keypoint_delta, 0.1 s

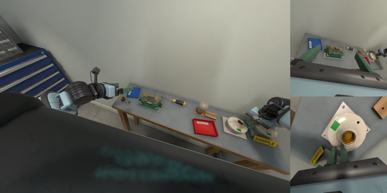R 643 577 263, 0 100 -1, -47 1 88, 13. L -118 360 386, 61 44 66, 79 -27 -55, 110. Base. Camera 640, 0 75 66, 100 0 0

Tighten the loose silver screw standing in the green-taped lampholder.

R500500500500501500500501500 L500500500 B500500500
